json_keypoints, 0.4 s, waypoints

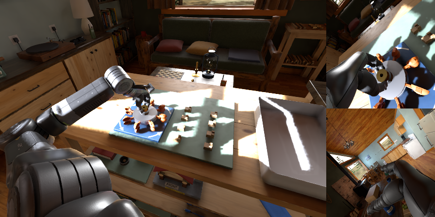R 362 -352 601, 100 3 -9, 5 -97 23, 96, tips 15 -12 123, 21 106 124, 4 106 125, -13 107 122, -28 104 102. L 354 544 87, -1 -1 -100, -87 -49 1, 27, tips 15 -27 124, 24 -70 126, 6 -68 125, -10 -40 63, -21 -39 58. Base. Head 49 38. Camera 74 67 533, 49 59 -64, 75 -66 -4
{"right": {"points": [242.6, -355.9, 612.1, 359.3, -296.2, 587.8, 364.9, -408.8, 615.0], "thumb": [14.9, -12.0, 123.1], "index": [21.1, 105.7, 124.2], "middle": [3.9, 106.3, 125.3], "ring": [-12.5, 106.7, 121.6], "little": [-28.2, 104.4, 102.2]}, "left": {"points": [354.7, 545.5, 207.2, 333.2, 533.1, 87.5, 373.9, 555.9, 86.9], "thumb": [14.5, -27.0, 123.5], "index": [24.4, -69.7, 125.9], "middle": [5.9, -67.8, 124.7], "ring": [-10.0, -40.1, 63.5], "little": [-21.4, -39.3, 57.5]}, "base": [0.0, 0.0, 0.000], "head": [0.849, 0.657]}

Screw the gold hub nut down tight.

{"right": {"points": [242.8, -356.7, 612.1, 359.4, -297.0, 587.4, 365.1, -409.7, 614.6]}, "left": {"points": [355.1, 545.2, 207.4, 338.8, 549.2, 87.5, 369.0, 539.6, 87.2], "thumb": [16.0, -37.8, 120.6], "index": [22.4, -57.8, 122.8], "middle": [5.9, -62.3, 123.0], "ring": [-9.9, -40.1, 59.3], "little": [-20.5, -39.8, 54.8]}, "base": [0.1, 0.0, 0.000], "head": [0.833, 0.654]}
